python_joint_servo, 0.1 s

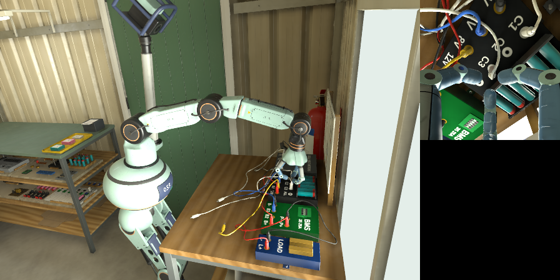R joints -1 63 37 3 81 -9, 657 22 80, -13 5 -99, 98 17 -12, 25, tips 0 -20 133, 18 10 133, -18 10 133. Torso joints 299. Base. Camera 714 -1019 711, -33 86 -39, 94 32 -9
arm.servo_j([-0.013, 1.105, 0.647, 0.050, 1.409, -0.164])
arm.gripper.move(0.025)
arm.move_thumb(0.000, -0.020, 0.133)
arm.move_index(0.018, 0.010, 0.133)
arm.move_middle(-0.018, 0.010, 0.133)
torso.move(0.299)
base.move(0.000, 0.000, 0.000)

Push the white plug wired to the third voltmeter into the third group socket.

arm.servo_j([-0.019, 0.996, 0.750, 0.034, 1.364, -0.156])
arm.move_index(0.018, 0.011, 0.132)
arm.move_middle(-0.018, 0.010, 0.132)
